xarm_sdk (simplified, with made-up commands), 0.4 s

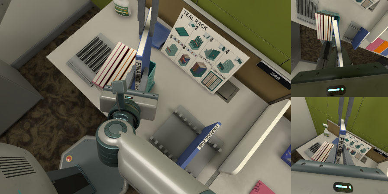R 542 43 606, 62 52 -58, 64 -76 0, 24. L 626 115 649, -26 -22 -94, 64 -77 0, 18. Camera 413 -141 1139, 17 21 -96, 77 -63 0
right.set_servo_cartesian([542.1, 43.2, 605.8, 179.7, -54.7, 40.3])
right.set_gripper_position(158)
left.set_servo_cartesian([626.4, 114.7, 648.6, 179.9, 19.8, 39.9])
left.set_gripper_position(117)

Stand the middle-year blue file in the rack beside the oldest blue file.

right.set_servo_cartesian([506.6, 9.9, 635.4, 179.6, -54.2, 39.9])
left.set_servo_cartesian([624.0, 114.2, 649.4, 179.9, 19.9, 39.4])
left.set_gripper_position(0)
